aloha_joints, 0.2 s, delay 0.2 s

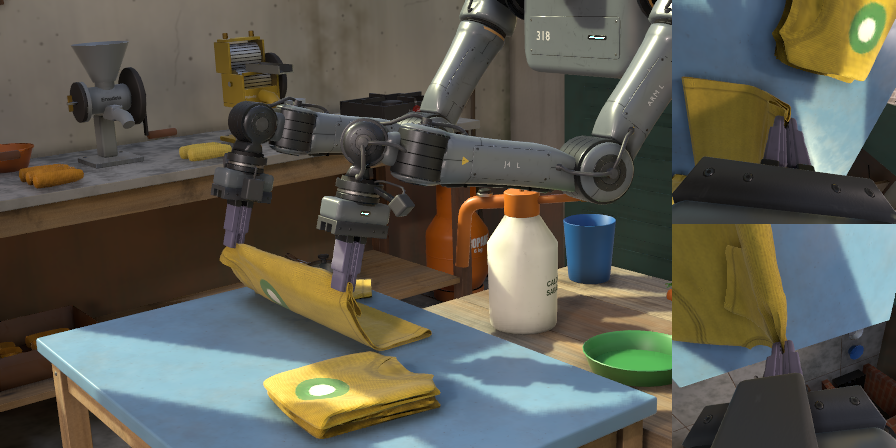R joints 31 -1 0 76 1 -92 -94, 650 -238 895, 26 1 -97, 96 7 26, 4. L joints 32 -4 -14 75 -25 -93 -47, 625 96 895, 26 2 -97, 96 7 26, 4. Torso joints 454. Base. Camera 1320 1324 1337, -47 -85 -24, -86 50 -6
[0.553, -0.078, -0.238, 1.310, -0.435, -1.620, -0.820, 0.04, 0.541, -0.013, 0.000, 1.323, 0.011, -1.600, -1.649, 0.04, 0.454, 0.000, 0.000, 0.000]

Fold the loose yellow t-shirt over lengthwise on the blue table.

[0.577, -0.072, -0.250, 1.256, -0.426, -1.589, -0.817, 0.06, 0.565, -0.016, 0.007, 1.264, 0.008, -1.572, -1.650, 0.06, 0.454, 0.000, 0.000, 0.000]
